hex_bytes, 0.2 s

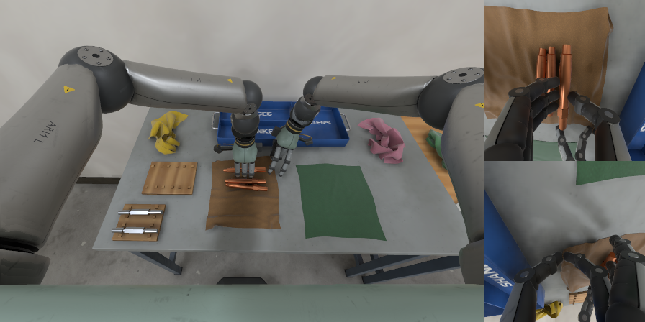R 121 639 476, -34 94 -10, 3 -9 -100, 0, tips 0 -10 145, 23 77 145, 0 5 146, -23 77 145. L 9 615 404, 1 100 -1, 2 1 100, 11, tips 0 14 143, 23 -15 146, 0 -14 146, -23 -16 146. Base. Head 0 54. Camera 669, 0 82 58, 100 0 0

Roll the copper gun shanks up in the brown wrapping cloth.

800800800800800800FFF8008008008008008008008008008008008007DC87D88F80780D7BBFFF800800800800800800800800800800800800800800800800800
